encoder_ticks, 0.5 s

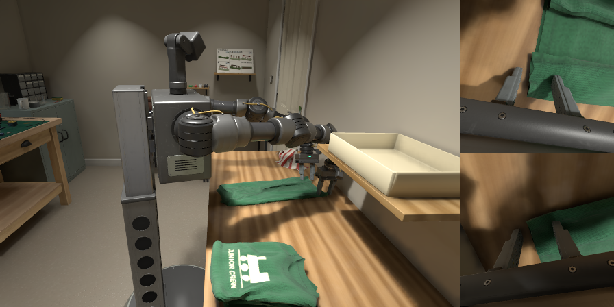R joints 89 -11 -138 24 -62 48 51, 675 -102 17, -6 9 -99, -100 7 7, 46. L joints 90 -6 -138 33 -37 54 -117, 684 48 19, -8 -35 -93, -100 6 7, 45. Torso joints 680. Base. Camera -50 -949 566, 29 89 -34, 95 -30 2
3062,1928,473,2326,1338,2599,2624,46,3076,1983,475,2427,1623,2663,716,45,680,0,0,2048

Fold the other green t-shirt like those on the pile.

3053,1926,467,2321,1347,2601,2630,41,3066,1976,468,2412,1632,2670,721,42,679,0,0,2048
